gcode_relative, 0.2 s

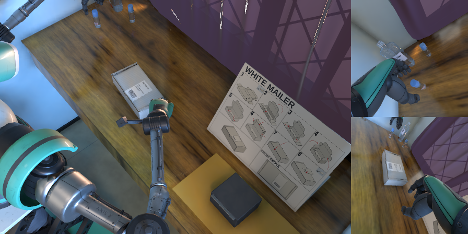R 450 -227 142, 12 8 -99, 80 59 15, 25, tips 15 19 124, 16 74 126, 6 44 74, -10 41 66, -22 39 60. L 731 365 122, -1 0 -100, -100 -1 1, 66, tips 15 -6 125, 21 -86 126, 4 -86 126, -13 -87 121, -28 -89 109. Base. Camera -37 -695 1185, 43 34 -84, 62 -78 0

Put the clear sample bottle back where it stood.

T2 G91 G1 X1.6 Y3.7 Z-1.7 A0.1 B0.0 C0.6 S52.0
T2 M100 (thumb) 1.0 -12.5 0.0
T2 M100 (index) -0.1 7.4 0.0
T2 M100 (middle) 0.0 3.5 0.0
